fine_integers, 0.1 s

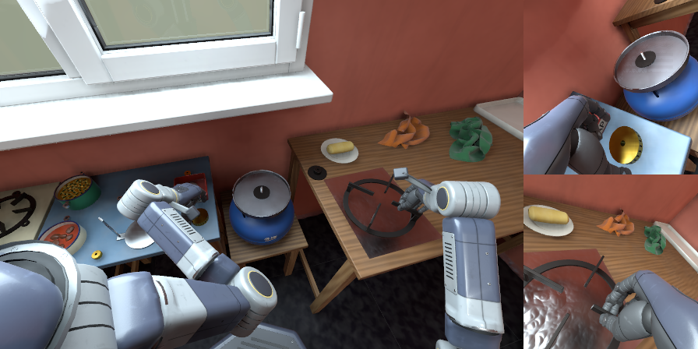R 529 -302 113, 6 10 -99, 92 -40 2, 0, tips 18 40 124, 21 54 122, 8 55 119, -12 60 122, -23 45 102. L 423 299 44, 0 1 -100, -99 14 0, 52, tips 15 -1 124, 15 -92 125, 6 -43 74, -10 -40 65, -21 -39 60. Base. Head 13 49. Camera 109 15 636, 64 15 -75, 22 -98 0
52887,-30190,11259,-25849,-16941,-1651,0,1763,4005,12386,2132,5376,12168,837,5465,11919,-1241,5994,12172,-2275,4515,10199,42331,29862,4367,-20607,23607,55,5172,1517,-82,12442,1458,-9191,12538,605,-4316,7426,-960,-4006,6534,-2115,-3921,5953,0,0,0,2202,8488

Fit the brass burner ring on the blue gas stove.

52902,-30156,11361,-25833,-16932,-1719,0,2230,7250,10685,1986,3785,11323,466,4212,11138,-1243,5986,12174,-2322,4663,10298,42132,29720,3668,-20651,23661,67,5220,1537,-23,12434,1472,-9280,12529,606,-4318,7439,-962,-4021,6605,-2085,-3937,5971,-2,2,0,2202,8488
